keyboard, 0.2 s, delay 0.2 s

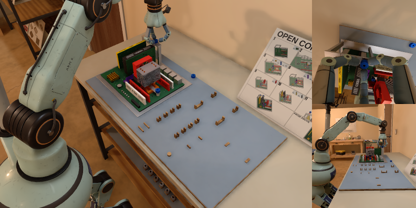R -22 599 983, 0 100 1, 35 1 -94, 23, tips 0 -20 131, 17 9 133, -17 10 132. Base. Camera 726, -3 71 70, 100 4 0

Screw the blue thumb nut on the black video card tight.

> q25
